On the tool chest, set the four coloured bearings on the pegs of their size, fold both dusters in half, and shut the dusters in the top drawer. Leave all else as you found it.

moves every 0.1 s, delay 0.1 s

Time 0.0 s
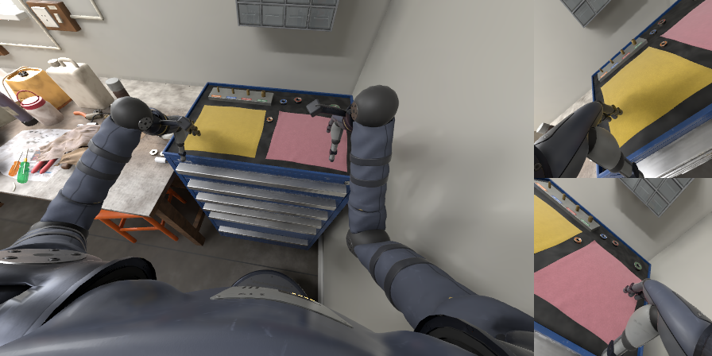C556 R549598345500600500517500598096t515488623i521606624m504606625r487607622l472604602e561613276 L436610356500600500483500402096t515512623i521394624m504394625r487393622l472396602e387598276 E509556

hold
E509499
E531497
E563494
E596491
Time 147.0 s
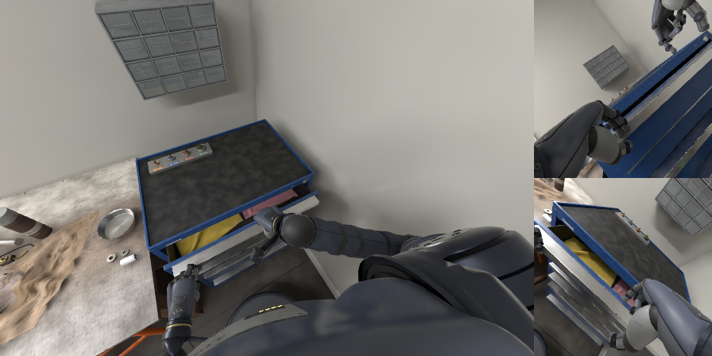C552 R498644305500600501440500580039t515510625i515584626m506544575r490540566l479539559e592616279 L442663280491577564510564424011t515467624i524440625m506441625r490460565l479461559e386605196 E480552

L484499530
L488499522
L492499516m501495501
L495500510
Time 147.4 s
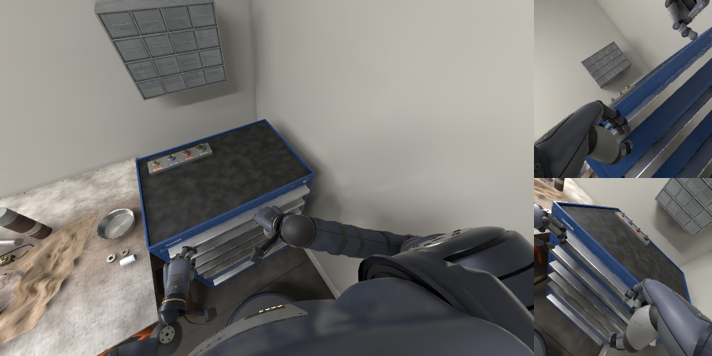C552 R498644305500600500440500580039t515510625i515584626m506544575r490540566l479539559e591616279 L436663292491577564510564424015t515467624i524440625m506434628r490460566l478461560e383604202 E480552

L496501507m500502499
Lm500501500
hold
Lm500499501
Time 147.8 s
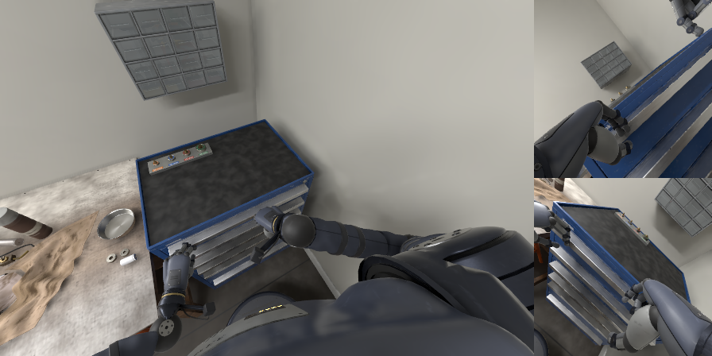C552 R498644305500600501440499580039t515510625i515584626m506544575r490540566l479539559e591616279 L435663294491576564510564424013t515467624i524440625m506440625r490460566l478461560e383604204 E480552

hold
Lt500505500i500495500m500492501
L500500497t500513500i500487500m500483501
L502497491t500513500i500487500m499480501
L506492483m499479501
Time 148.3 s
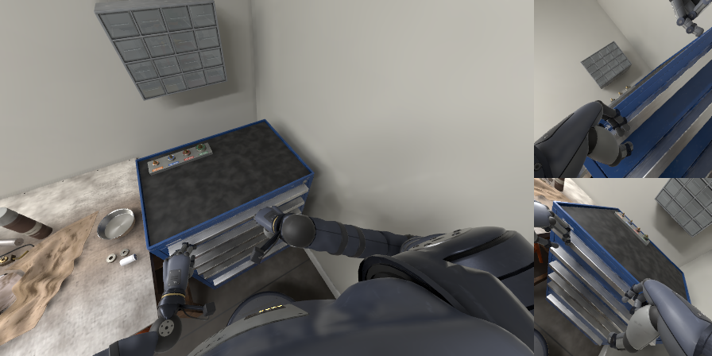C552 R498644305500600500440500580039t515510625i515584626m506544575r490540566l479539559e591616279 L435663293491577564510564424021t515472624i524435625m506437624r490460566l478461560e383604203 E480552

L511489476m500491500
L513488472m500502500e498495489
L512488473m501507500
L509491480
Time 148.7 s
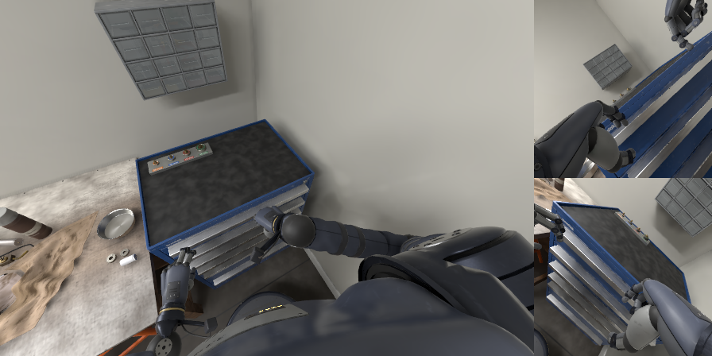C552 R498644305500600500440500580039t515510625i515584626m506544575r490540566l479539559e592616279 L439658284491577564510564424043t514481624i524426625m506419625r490460566l478461560e382602199 E480552

L506495488
L503498495m500501500
hold
hold
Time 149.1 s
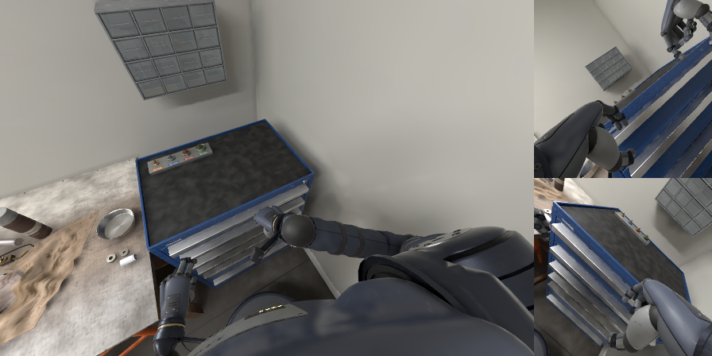C552 R498644305500600500440500580039t515510625i515584626m506544575r490540566l479539559e591616279 L442655278491577564510564424041t514481624i524426625m507425625r490460566l479461560e382601196 E480552

L500500500
hold
hold
hold
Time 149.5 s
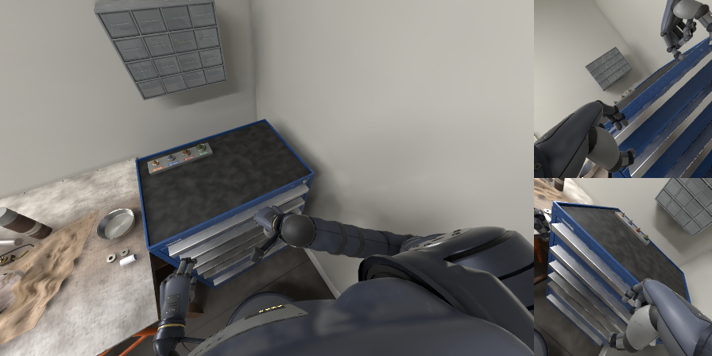C552 R498644305500600500440500580039t515510625i515584626m506544575r490540566l479539559e591616279 L442655278491577564510564424040t514481624i524426625m507425625r490460566l478461560e382601196 E480552

hold
hold
hold
hold
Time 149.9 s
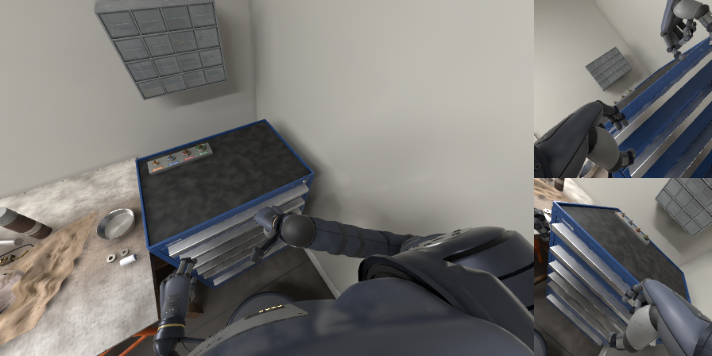C552 R498644305500600500440500580039t515510625i515584626m506544575r490540566l479539559e591616279 L442655278491577564510564424040t514481624i524426625m507425625r490460566l479461560e382601196 E480552

done
